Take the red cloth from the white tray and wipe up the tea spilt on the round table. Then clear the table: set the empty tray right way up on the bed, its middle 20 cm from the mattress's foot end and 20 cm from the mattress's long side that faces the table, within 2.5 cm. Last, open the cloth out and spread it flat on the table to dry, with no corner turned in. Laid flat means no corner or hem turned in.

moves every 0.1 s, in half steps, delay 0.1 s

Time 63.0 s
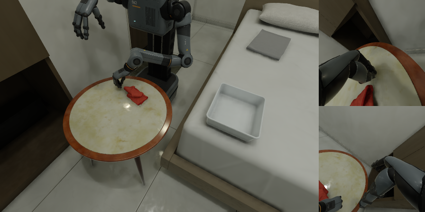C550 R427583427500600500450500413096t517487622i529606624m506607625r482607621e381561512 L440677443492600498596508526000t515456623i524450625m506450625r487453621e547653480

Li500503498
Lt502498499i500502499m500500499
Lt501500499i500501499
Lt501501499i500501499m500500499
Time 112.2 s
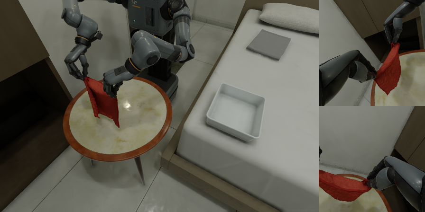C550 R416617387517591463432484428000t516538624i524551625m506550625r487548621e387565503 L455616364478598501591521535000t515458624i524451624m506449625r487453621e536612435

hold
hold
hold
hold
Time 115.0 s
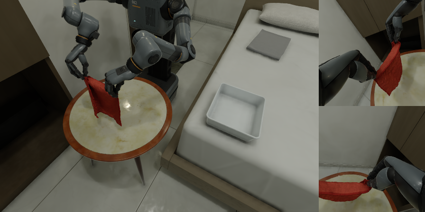C550 R415617388520592466416498446000t516538624i524551625m506550625r487548621e391565500 L456616365478597500590521538000t515458624i524451624m506449625r487453621e538613436

R499498506513530487500 L506500503
R499498506513528487500 L506500503500496500500
R498500504510528485500 L504500504
R498500504510530485500 L504500504500498500500
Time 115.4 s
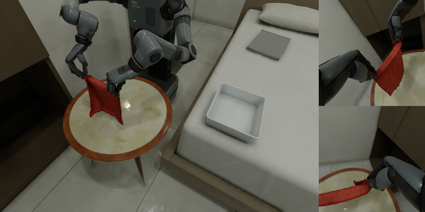C550 R415616390523593470407512466000t516538624i524551625m506550625r487548621e395565496 L458616365478597499589521541000t515458624i524451624m506449625r487453621e539614436

R499500506513530487500 L506500503500496500500
R499498506513530487500 L506500503500496500500
R499500506511528487500 L506500503500496500500
R499500506509526487500 L506500503
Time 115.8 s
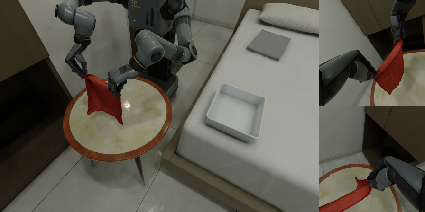C550 R415616391527592472404525489000t516538624i524551625m506550625r487548621e400566493 L459616366478597499588521543000t515458624i524451624m506449625r487453621e541615437

R498500504507516491500
R500498502504506498500
hold
R498500500
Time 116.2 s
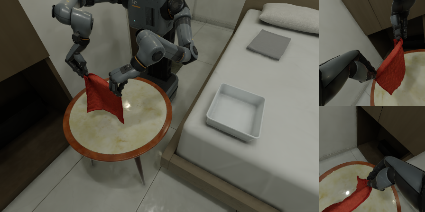C550 R415616391529592473404530500000t515538624i524551625m506551625r487548621e404567491 L460616366478597499588521544000t515458624i524451624m506449625r487453621e541616437

hold
hold
hold
hold
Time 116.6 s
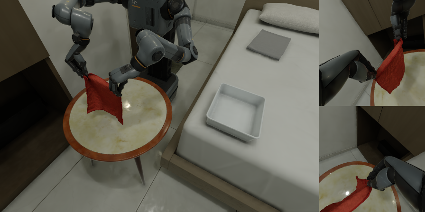C550 R415617391528592473404529500000t515538624i524551625m506551625r487548621e404567491 L459616366478597499588521544000t515458624i524451624m506449625r487453621e541616437

hold
hold
hold
hold
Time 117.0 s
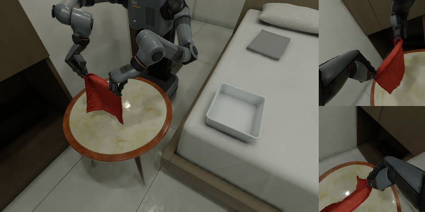C550 R415617391528592473404529500000t515538624i524551625m506551625r487548621e404567491 L459616366478597499588521544000t515458624i524451624m506449625r487453621e541616437

hold
hold
hold
hold
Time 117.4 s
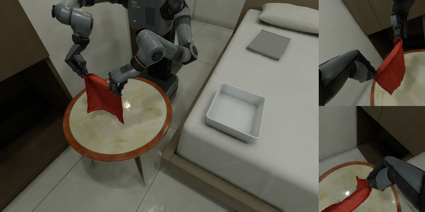C550 R415617391528592473404529500000t515538624i524551625m506551625r487548621e404567491 L459616366478597499588521544000t515458624i524451624m506449625r487453621e541616437

hold
hold
hold
hold
